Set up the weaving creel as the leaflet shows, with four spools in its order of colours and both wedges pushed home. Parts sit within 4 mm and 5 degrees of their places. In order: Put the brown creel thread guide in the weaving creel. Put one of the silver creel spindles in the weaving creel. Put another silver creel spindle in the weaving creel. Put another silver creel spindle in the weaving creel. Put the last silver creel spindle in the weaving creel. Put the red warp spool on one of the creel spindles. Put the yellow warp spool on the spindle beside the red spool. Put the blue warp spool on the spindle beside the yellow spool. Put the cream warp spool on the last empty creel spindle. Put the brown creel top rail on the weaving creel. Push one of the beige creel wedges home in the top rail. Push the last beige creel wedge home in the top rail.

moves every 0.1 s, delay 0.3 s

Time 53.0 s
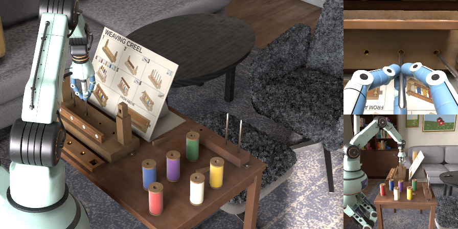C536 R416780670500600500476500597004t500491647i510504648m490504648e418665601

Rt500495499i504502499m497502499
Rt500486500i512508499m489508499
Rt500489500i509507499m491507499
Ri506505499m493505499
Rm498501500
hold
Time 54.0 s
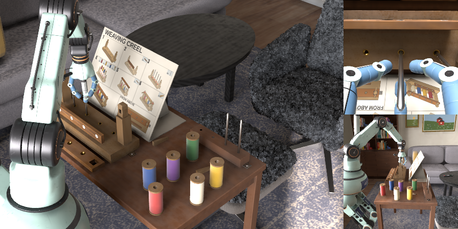C536 R416781670500600500476500597030t500477647i520512646m480511647e418665601

R500484500
R500473500
R501465500
R503460499
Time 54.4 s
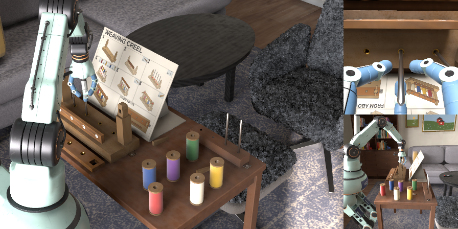C536 R416778670500600500476500597030t500477647i520512646m480511647e418665600

R508458497
R522468491
R537481486
R546492484
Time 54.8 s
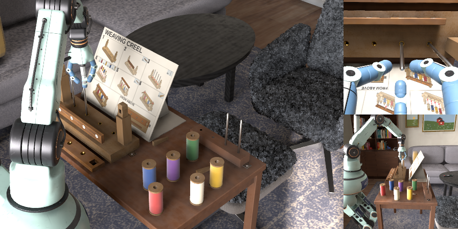C536 R417762669501600500476500597030t500477647i520512646m480511647e418658594

R549498483
R550501482
R548501482
R549501482500501500500
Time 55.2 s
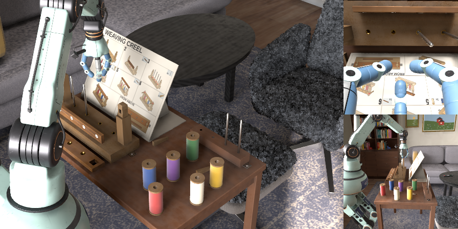C536 R430755664500600500476500597030t500477647i520512646m480511647e424653587

R548502482
R549502482
R549501482
R548501482
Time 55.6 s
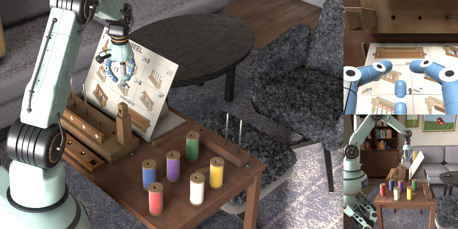C536 R455755656500600500477500597030t500477647i520512646m480511647e432652583

R550501482
R549501482500500499500
R549501482
R548501483
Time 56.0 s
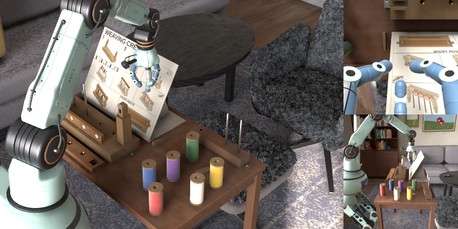C536 R477756648499600500477500597030t500477647i520512646m480511647e440653580

R548501483
R549501482
R549502482
R549502482
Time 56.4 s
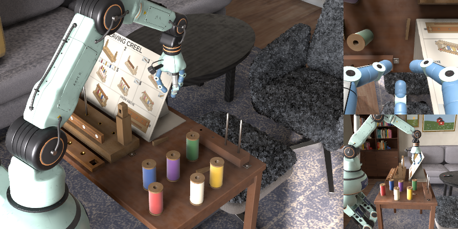C536 R499756640500600500477500597030t500477647i520512646m480511647e450656578

R548501483
R548501483
R548502482
R542506485
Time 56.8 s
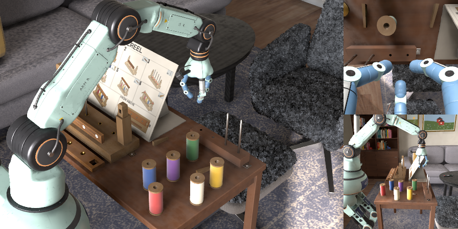C536 R520757632500600500477500597030t500477647i520512646m480511647e460663577

R533511488
R519515493
R507515498
R501509501
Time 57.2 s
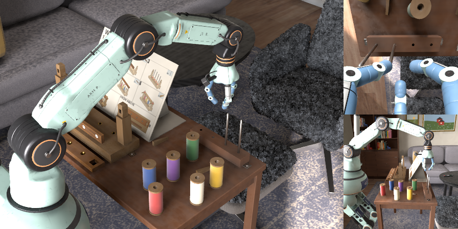C536 R540759625499600500477500597030t500477647i520512646m480511647e471673576

hold
hold
hold
R500506499501500499500
